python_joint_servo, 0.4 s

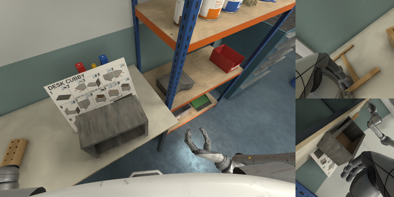R joints 11 67 -88 100 -124 -68 65, 334 -249 953, 98 10 17, -10 100 0, 46, tips 14 20 134, 25 82 135, 7 82 135, -12 82 131. L joints 38 81 -119 111 -145 61 13, 108 575 816, 0 0 -100, 44 -90 0, 8, tips 16 -36 135, 25 -60 136, 7 -59 135, -11 -56 131. Torso joints 886. Base. Head -5 56. Camera 123 -7 1573, 56 -5 -83, -9 -100 0
right.servo_j([0.193, 1.167, -1.533, 1.749, -2.172, -1.183, 1.137])
right.gripper.move(0.046)
right.move_thumb(0.014, 0.020, 0.134)
right.move_index(0.025, 0.082, 0.135)
right.move_middle(0.007, 0.082, 0.135)
right.move_ring(-0.012, 0.082, 0.131)
left.servo_j([0.670, 1.415, -2.079, 1.931, -2.537, 1.060, 0.218])
left.gripper.move(0.008)
left.move_thumb(0.016, -0.036, 0.135)
left.move_index(0.025, -0.060, 0.136)
left.move_middle(0.007, -0.059, 0.135)
left.move_ring(-0.011, -0.056, 0.131)
torso.move(0.886)
base.move(0.000, 0.000, 0.000)
head.move(-0.089, 0.976)

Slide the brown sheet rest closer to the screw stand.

left.servo_j([0.680, 1.399, -2.070, 1.934, -2.517, 1.082, 0.215])
left.gripper.move(0.000)
left.move_thumb(0.017, -0.045, 0.132)
left.move_index(0.024, -0.055, 0.135)
left.move_middle(0.006, -0.057, 0.134)
left.move_ring(-0.011, -0.055, 0.132)
